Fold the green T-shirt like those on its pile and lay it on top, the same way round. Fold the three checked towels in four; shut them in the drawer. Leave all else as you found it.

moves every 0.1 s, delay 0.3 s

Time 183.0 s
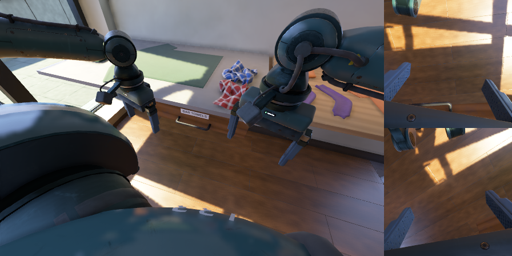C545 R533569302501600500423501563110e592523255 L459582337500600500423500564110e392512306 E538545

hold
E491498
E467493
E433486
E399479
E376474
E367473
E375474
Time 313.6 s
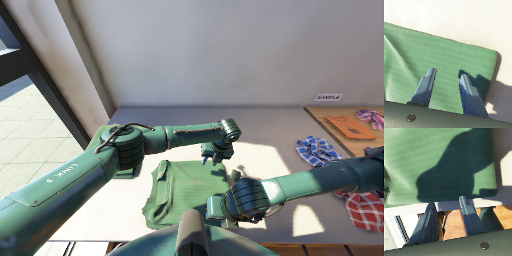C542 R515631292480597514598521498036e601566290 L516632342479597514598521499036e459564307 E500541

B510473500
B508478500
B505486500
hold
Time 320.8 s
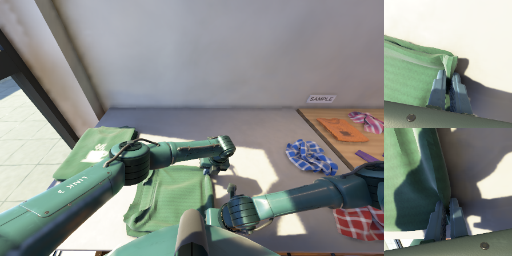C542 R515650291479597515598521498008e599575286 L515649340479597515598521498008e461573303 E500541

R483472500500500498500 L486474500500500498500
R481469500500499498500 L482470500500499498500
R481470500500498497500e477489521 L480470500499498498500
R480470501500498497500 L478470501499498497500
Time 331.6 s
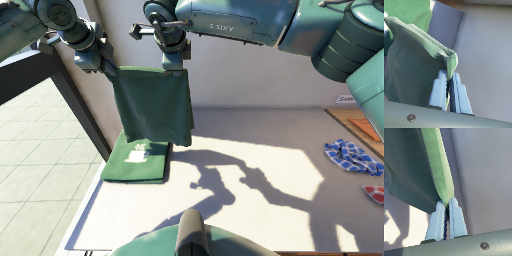C542 R486545370502577564501436577006e554512305 L437545371502577564502436577007e383533290 E500541

hold
B500503500
B500504500
B500505500
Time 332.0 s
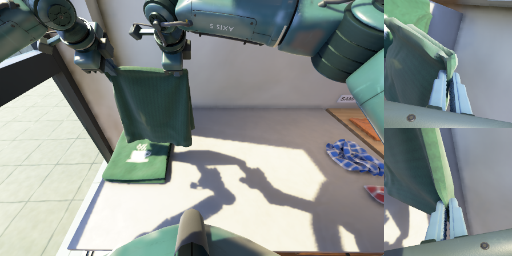C542 R486545370502577564501436577006e554512305 L436545371502577564502436577007e383533290 E500541

B500506500
B500507500
B500507500
B500508500
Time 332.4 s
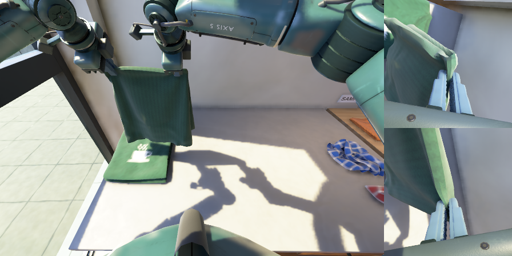C542 R486545370502577564501436577006e554512305 L436545371502577564502436577007e383533290 E500541

B500509500
B500509500
B500509500
B500510500
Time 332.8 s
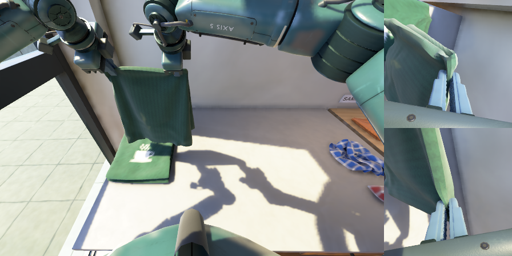C542 R486545370502577564501436577006e554512305 L436545371502577564502436577007e384533290 E500541

B500511500
B500511500
B500511500
B500511500
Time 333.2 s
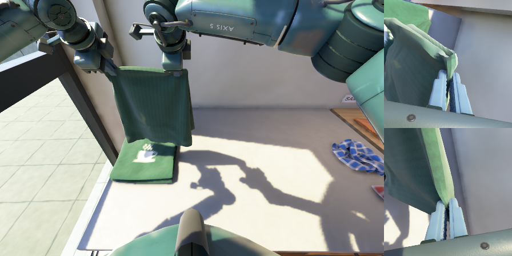C542 R486545370502577564501436577006e554512305 L436545371502577564502436577007e383533290 E500541

B500511500
B500511500
B500511500
B500511500
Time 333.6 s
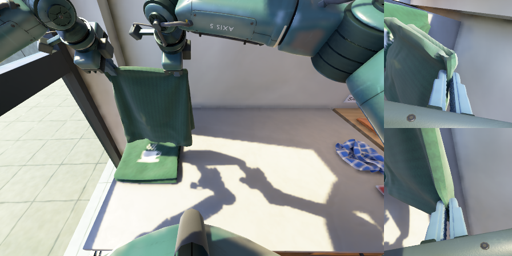C542 R486545370502577564501436577006e554512305 L436545371502577564502436577007e384533290 E500541

B500510500
B500510500
B500510500
B500509500
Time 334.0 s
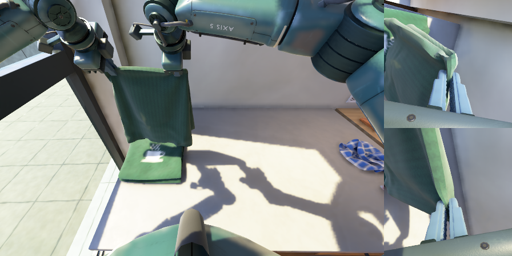C542 R486545370502577564501436577006e554512305 L436545371502577564502436577007e384533290 E500541

B500508500
B500508500
B500507500
B500506500
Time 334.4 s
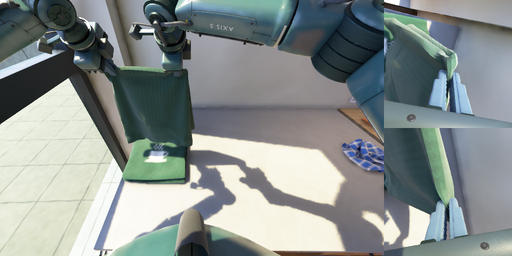C542 R486545370502577564501436577006e554512305 L437545371502577564502436577007e383533290 E500541

B500505500
B500505500
B500504500
B500503500
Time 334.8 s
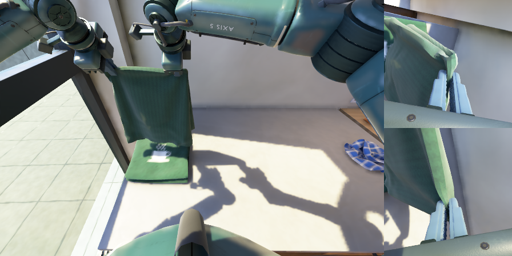C542 R486545370502577564501436577006e554512305 L437545371502577564502436577007e384533290 E500541

hold
hold
hold
hold
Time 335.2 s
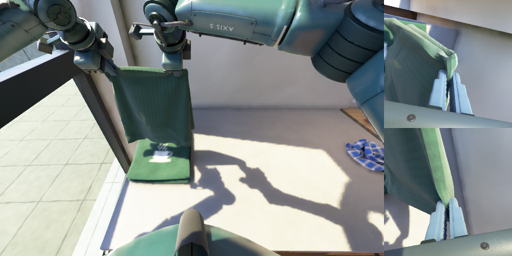C542 R486545370502577564501436577006e554512305 L437545371502577564502436577007e384533290 E500541

hold
hold
hold
hold
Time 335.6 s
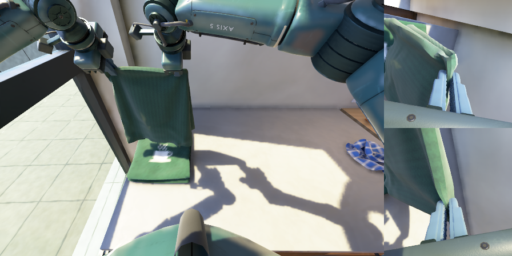C542 R486545370502577564501436577006e554512305 L436545371502577564502436577007e384533290 E500541

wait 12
R500500506502499500500 L500500506502500500500
R500499514505499500500 L500499514505500500500
R501500522507498500500 L500500522508500500500
R501500528509497501500 L500500528510499500500
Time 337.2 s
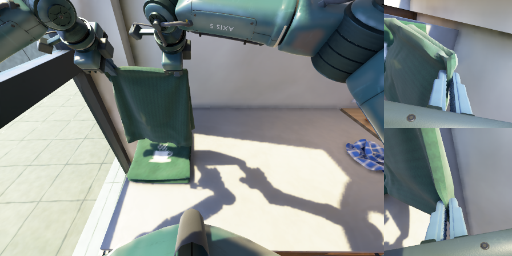C542 R486545370502577564501436577006e554512305 L436545371502577564502436577007e384533290 E500541

R501500531511497501500 L500500530510499500500
R501500531511497501500 L500500531511499500500
R500500530511496500500 L499500530511500500500
R500501529511497500500 L499501529511500500500
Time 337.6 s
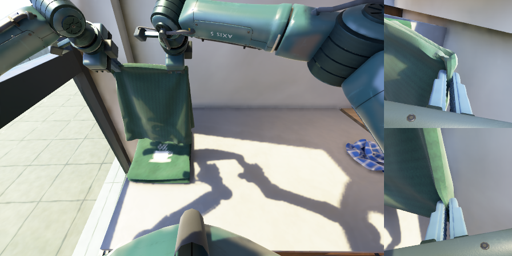C542 R486545380499570572499428570006e554514306 L437545381502569572501428569007e385534291 E500541

R500501529511497501500 L499501529511499500500
R500502529511497501500 L500502529512499500500
R501502530511496501500 L500502530512500500500
R501503531511496501500 L499503530511500500500
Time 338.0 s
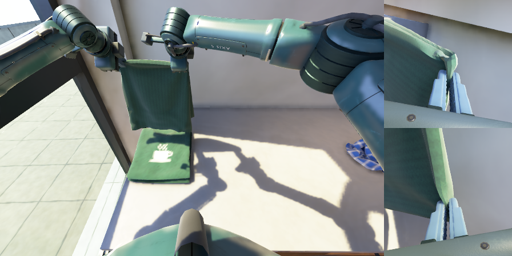C542 R486546394495556583497417556006e553519308 L437546395502556583501417556007e389538295 E500541

R501505532511496502500 L499505531511500500500e511505509
R500507532511496502500 L499507532511500500500e514508510
R501508531511496502500 L499508531511499500500e515512510
R501510528511496501500 L499510528511499500500e514514508
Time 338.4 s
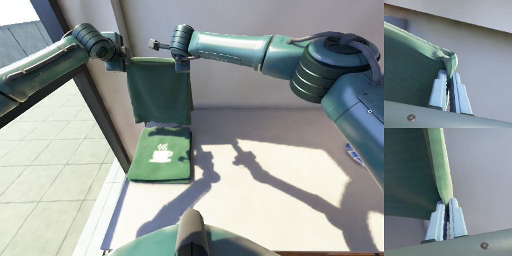C542 R487547405490545589495411545006e552523309 L438547406502544590501410544007e392541298 E500541

R500513522510497501500 L499511522510500500500
R500514516509497502500 L499513516509500500500
R500517510 L498517509506500500500
R501518506 L500519505
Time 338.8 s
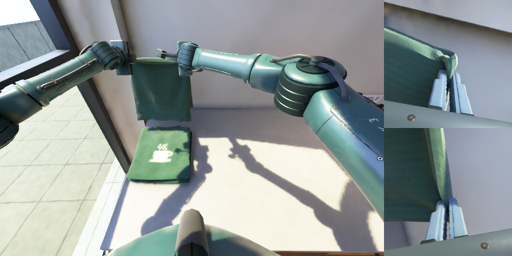C542 R487551418484529594495404529006e546532310 L438551420502529596501404529007e400546302 E500541

R500516502501500500500 L499516503
R500513501 L499512501
R500507500 L499506500
hold
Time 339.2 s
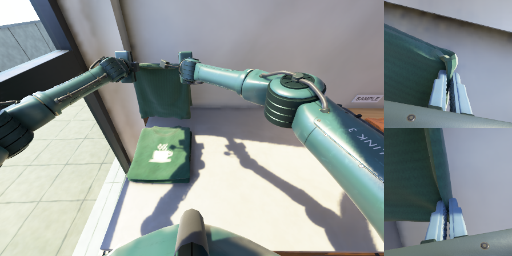C542 R487558421482525595496403525006e544537310 L438558422502525597500403525007e401551303 E500541

hold
hold
L500500500
hold
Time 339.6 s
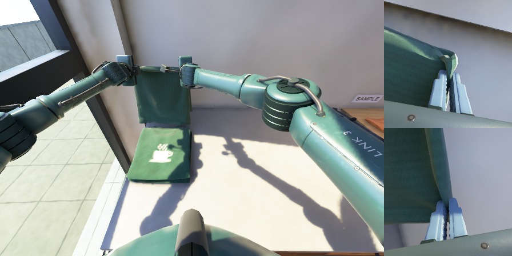C542 R487560422482524595496403524006e544539310 L438560423502524597500403524007e402552303 E500541

hold
R501499501
hold
R500499500
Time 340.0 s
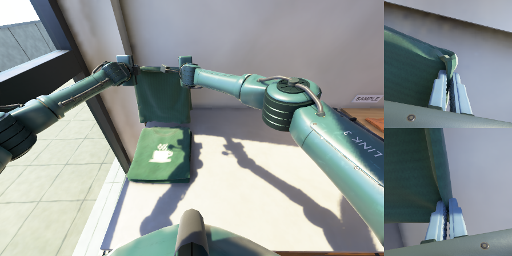C542 R487560422482524595496403524006e544539310 L438560423502524597500403524007e402552303 E500541

hold
hold
hold
hold
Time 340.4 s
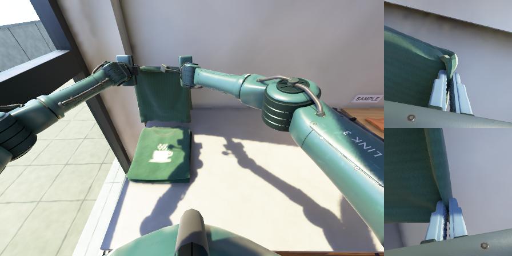C542 R487560422482525595496403524006e544539310 L438560423502524597500403524007e402552303 E500541

hold
hold
hold
hold
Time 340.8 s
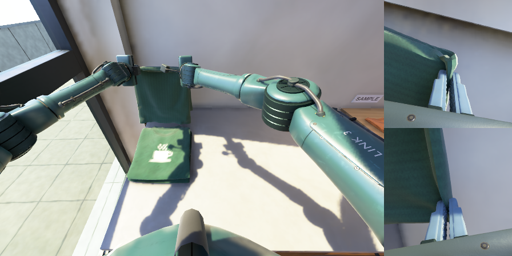C542 R487560422482524595496403524006e544539310 L438560423502524597500403524007e402552303 E500541

hold
hold
hold
hold
hold
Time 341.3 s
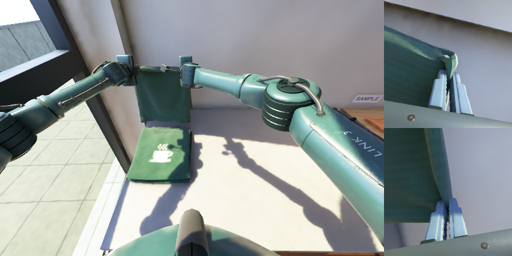C542 R487560422482524595496403524006e544539310 L438560423502524597500403524007e402552303 E500541

hold
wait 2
R501505500 L500504499
R501511499 L499510499501499500500
R501516497 L499516498500499500500
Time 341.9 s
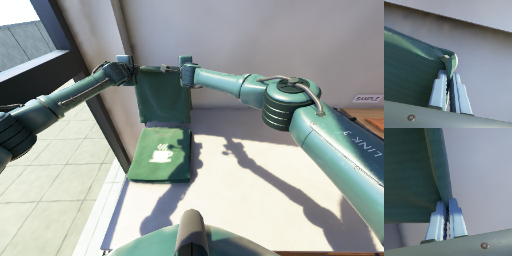C542 R487560422482524595496403524006e544539310 L438560423502524597500403524007e402552303 E500541

R500517494499501500500 L500517495
R500516488498502499500 L500515488498500500500
R500513482497503499500 L499513482497500500500
R500511479496503499500 L499512479496500500500
